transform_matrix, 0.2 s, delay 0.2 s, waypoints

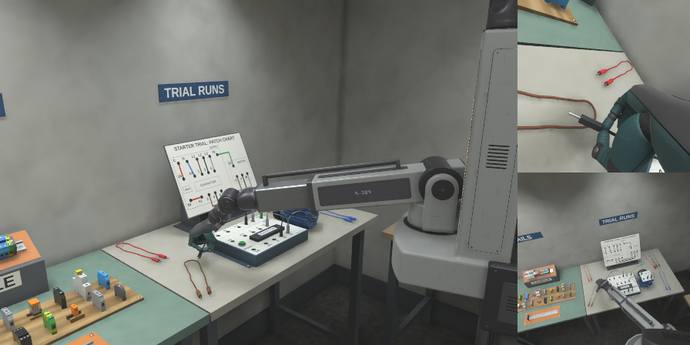R 767 112 35, 1 -11 -99, 99 13 0, 0, tips 18 39 103, 20 54 103, 7 33 77, -8 29 70, -17 31 62. Base. Camera 34 1213 667, 41 -88 -26, -91 -42 -1
matrix: -0.126 0.992 0.010 0.767 0.986 0.127 -0.112 0.112 -0.113 -0.004 -0.994 0.035; gripper: 0.000; thumb: 0.018 0.039 0.103; index: 0.020 0.054 0.103; middle: 0.007 0.033 0.077; ring: -0.008 0.029 0.070; little: -0.017 0.031 0.062
base: 0.000 0.000 0.000

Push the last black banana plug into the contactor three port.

matrix: -0.029 1.000 -0.011 0.738 0.963 0.025 -0.268 0.055 -0.267 -0.019 -0.963 0.075; thumb: 0.018 0.041 0.103; index: 0.020 0.050 0.101; ring: -0.008 0.029 0.068; little: -0.016 0.032 0.062
